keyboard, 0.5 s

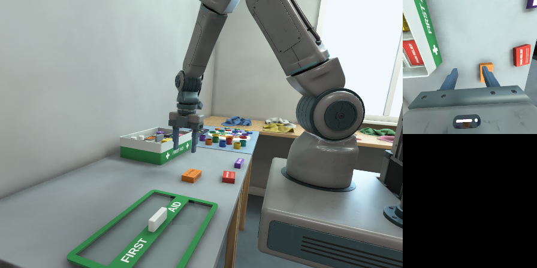R -45 211 765, -1 100 0, 93 1 -37, 58. Base. Camera 1097, 1 20 98, 100 -6 0

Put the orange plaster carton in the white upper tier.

> d27 f30 s56
